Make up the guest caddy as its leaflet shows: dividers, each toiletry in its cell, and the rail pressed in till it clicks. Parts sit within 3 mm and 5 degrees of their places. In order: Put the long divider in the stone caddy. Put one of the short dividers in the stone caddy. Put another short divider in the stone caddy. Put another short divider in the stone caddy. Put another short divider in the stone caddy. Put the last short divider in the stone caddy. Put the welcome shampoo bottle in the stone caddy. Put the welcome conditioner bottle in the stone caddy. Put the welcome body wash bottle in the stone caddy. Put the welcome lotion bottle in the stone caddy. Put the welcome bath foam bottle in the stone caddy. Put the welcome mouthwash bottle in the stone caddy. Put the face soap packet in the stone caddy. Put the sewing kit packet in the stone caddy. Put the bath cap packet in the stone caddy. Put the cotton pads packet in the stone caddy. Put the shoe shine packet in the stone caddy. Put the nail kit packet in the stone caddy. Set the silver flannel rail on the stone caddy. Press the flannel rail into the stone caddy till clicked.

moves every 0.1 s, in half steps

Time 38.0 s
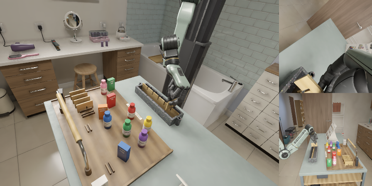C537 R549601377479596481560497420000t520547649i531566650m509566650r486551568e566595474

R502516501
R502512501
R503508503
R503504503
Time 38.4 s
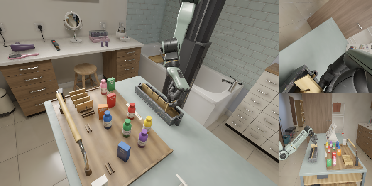C537 R550604377477595479561498421000t520547649i531566650m509566650r486551568e568596477

R498506499505500494500
R492508494510500487500t502512496m499492496
R494506495507500490500
hold
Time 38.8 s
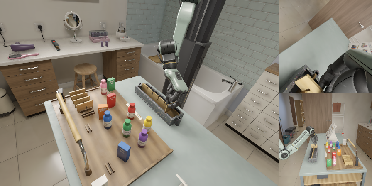C537 R549606376483597483561497421000t520547649i531566650m509565650r486551568e566595474

hold
hold
hold
R499508497
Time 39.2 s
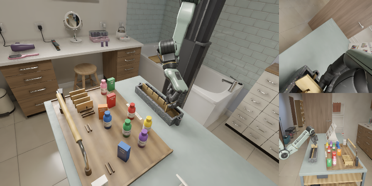C537 R549606377483597483561497421000t520547649i531566650m509565650r486551568e566595474

R499514497503498499500
R498516499
R497514501
R499510502
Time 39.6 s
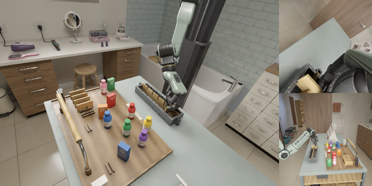C537 R549609376483597484561498421000t520547649i531566650m509565650r486551568e566595475

hold
hold
hold
R501512498502500501500
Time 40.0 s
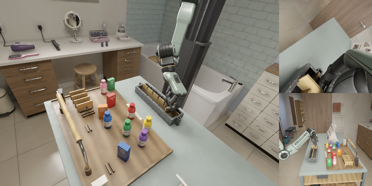C537 R549610376483597484561498421000t520547649i531566650m509565650r486551568e566595475

R501524498
R500522500502500501500
R500512500
R500506500
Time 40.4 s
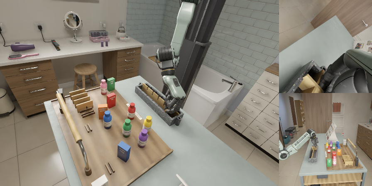C537 R549614376483597486561499421000t520547649i531566650m509565650r486551568e567596476

hold
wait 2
Rt500506498i499497499m499496498
Rt499500500i500499500m500499500
Rt500499500i500501500m500501500
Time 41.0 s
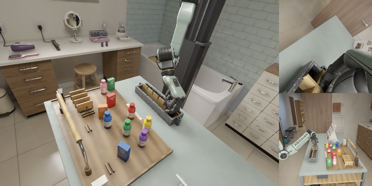C537 R549614376483597486561499421001t520546649i531567650m508566650r486551568e567596476

Ri500501500
Rt500500499i500501500m500501500
Rt500499500i500502500m500502500
Rt500495500i500506500m500506500r500500501
Rt500492500i500510500m500510500r500498506
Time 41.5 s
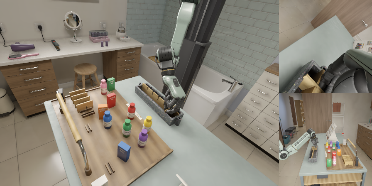C537 R549614376483597486561499421007t520543649i531570650m509569650r486551568e567596476

Rt500494500i500510500m500507500r500499506
Rt500498500i500507500m500502500r500499507
Rr500499506
Rr500499505
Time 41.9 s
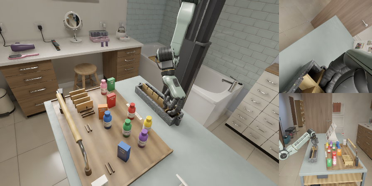C537 R549614376483597486561499421020t520538649i530579650m509575650r486549576e567596476

Rr500499503
Ri501499500
Rr500500501
Ri500498500
Ri500498500
R502490501i500497500
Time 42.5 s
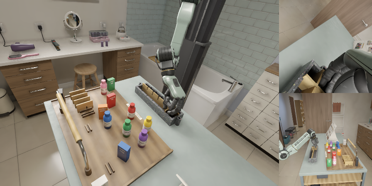C537 R549614376483597486561499421019t520538649i531578650m509574650r486549580e567596476

R502474501
R493458501
R482444501i500499500
R462442500i500498501
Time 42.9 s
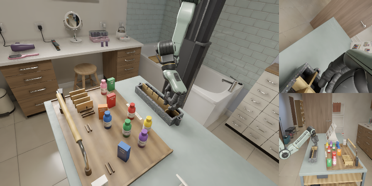C537 R547605376482597485561499421018t520538649i531576650m509574650r486549580e564594472

R436452501500498500500i500499501
R413466502500496500500i500499500
R402480503
R399490504500498500500
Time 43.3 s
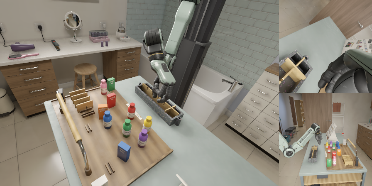C537 R530597377483597485563499422017t520538649i531574650m509574650r486549580e554590465

R398496506500496500500
R399498504
R399496504500498500500
R398492502
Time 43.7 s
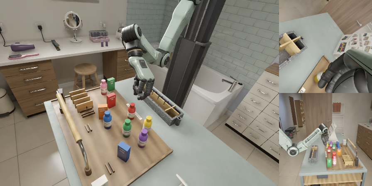C537 R507597378484597484565498424017t520538649i531574650m509574650r486549580e542585461

R399488500499502502500
R399494495
R400506492501504503500
R401516490500506504500
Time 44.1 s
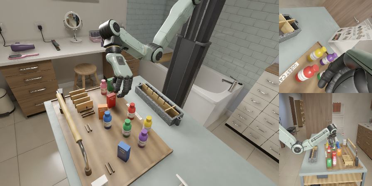C537 R487596377484597484564498423017t520538649i531574650m509574650r486549580e528576457

R403522491500506504500
R403524491499506502500
R405524492499506502500
R413524493500504504500
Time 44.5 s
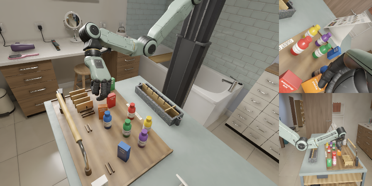C537 R465601375483597485561499421017t520538649i531574650m509574650r486549580e516565454

R424524494500504504500
R433522493
R446518493
R459514494
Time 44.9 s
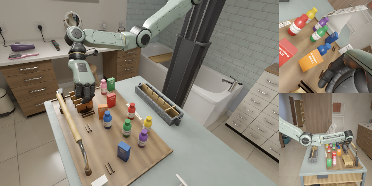C537 R446606374482597486559500420017t520538649i531574650m509574650r486549580e506553451

R477510496
R495502498499502502500
R501500498
hold
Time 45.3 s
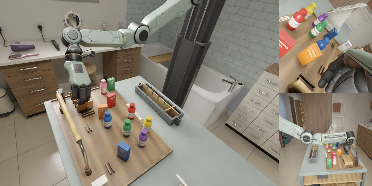C537 R444607373481597486559500419017t520538649i531574650m509574650r486549580e504549451

R500502500
R500512500
R500524500499500502500
R500528500
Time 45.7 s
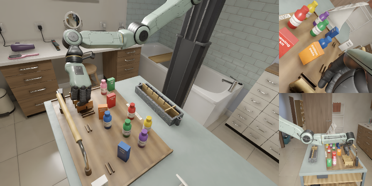C537 R443610373480597486559500419017t520538649i531574650m509574650r486549580e504550451

R500528500
R500518500
R500512500
hold
